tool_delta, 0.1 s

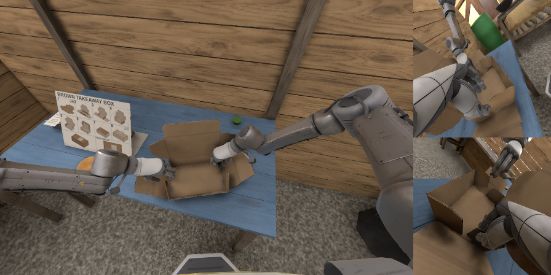R 64 713 426, -1 100 10, -99 0 -12, 0, tips 18 44 133, 24 57 135, 5 55 133, -11 54 130. L -177 649 326, 17 98 14, -96 19 -18, 38, tips 14 -24 134, 25 -78 135, 7 -78 135, -11 -35 102. Base. Camera 765, 0 76 65, 100 0 0

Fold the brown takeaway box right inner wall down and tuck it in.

R501499508500501500500t505537478i495476488m500490496r500498499 L502504523499499501499t500500500i500500500r500500500 B500500500
